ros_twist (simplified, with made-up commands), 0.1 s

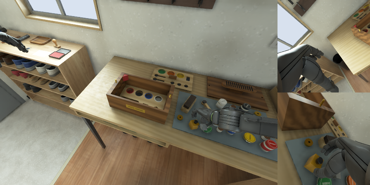R 447 -271 943, -1 0 -100, 98 18 0, 44, tips 13 11 104, 20 68 105, 5 68 105, -9 34 55, -18 33 50. L 496 477 1253, 1 0 -100, -97 26 -1, 81, tips 13 10 103, 18 -89 104, 3 -90 105, -11 -90 102, -24 -88 86. Base. Head 3 49. Camera 131 5 1503, 66 3 -75, 5 -100 0

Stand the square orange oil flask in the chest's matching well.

right_twist: {linear: {x: 0.001, y: -0.003, z: -0.073}, angular: {x: 0.00, y: 0.00, z: 0.00}}
right_gripper: {position: 0.038}
right_thumb: {thumb_x: 0.000, thumb_y: 0.027, thumb_z: -0.005}
right_index: {index_x: 0.000, index_y: 0.000, index_z: 0.000}
right_middle: {middle_x: 0.000, middle_y: -0.011, middle_z: -0.005}
right_ring: {ring_x: 0.000, ring_y: 0.000, ring_z: 0.000}
right_little: {little_x: 0.000, little_y: 0.000, little_z: 0.000}
left_twist: {linear: {x: 0.000, y: 0.000, z: 0.000}, angular: {x: 0.00, y: 0.00, z: 0.00}}
left_gripper: {position: 0.081}
left_thumb: {thumb_x: 0.000, thumb_y: 0.000, thumb_z: 0.000}
left_index: {index_x: 0.000, index_y: 0.000, index_z: 0.000}
left_middle: {middle_x: 0.000, middle_y: 0.000, middle_z: 0.000}
left_ring: {ring_x: 0.000, ring_y: 0.000, ring_z: 0.000}
left_little: {little_x: 0.000, little_y: 0.000, little_z: 0.000}
cmd_vel: {linear: {x: 0.000, y: 0.000}, angular: {z: 0.00}}
head: {pan: 0.00, tilt: 0.00}
